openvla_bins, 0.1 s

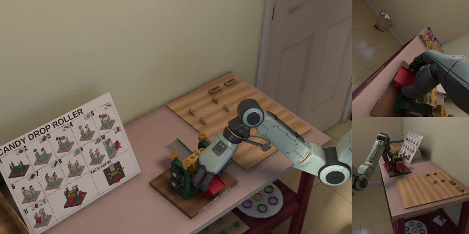R 110 198 1708, -15 61 77, -73 46 -51, 52, tips 20 20 149, 31 91 150, 8 91 150, -14 51 68. Base. Camera 1358, 0 -75 -66

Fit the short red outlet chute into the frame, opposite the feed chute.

128 130 129 128 128 128 82 128 128 128 128 128 128 128 128 128 128 128 128 128 128 128
